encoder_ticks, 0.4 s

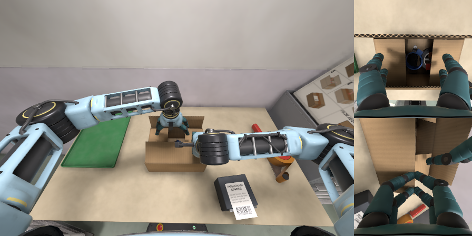R joints 68 40 -88 138 37 -97 94, 394 -85 174, 54 0 -84, 84 0 54, 0, tips 19 -3 130, 19 8 131, -19 7 131, -19 -4 130. L joints 79 22 -85 100 -110 90 -14, 463 21 171, 16 0 -99, -1 -100 0, 112, tips 19 66 131, 19 -66 131, -19 -65 131, -19 67 131. Torso joints 764. Base. Head 0 50. Camera 130 0 641, 65 0 -76, 0 -100 0
2826,2500,1044,3613,2472,944,3116,0,19,-3,130,19,8,131,-19,7,131,-19,-4,130,2943,2296,1078,3182,801,3070,1893,112,19,66,131,19,-66,131,-19,-65,131,-19,67,131,764,0,0,2048,2048,2612

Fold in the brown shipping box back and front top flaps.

2782,2499,970,3578,2328,991,3135,0,19,1,128,19,-4,126,-19,-5,126,-19,4,127,3017,2329,1075,3222,660,3039,1908,112,19,66,131,19,-66,131,-19,-66,131,-19,67,130,764,0,0,2048,2048,2612
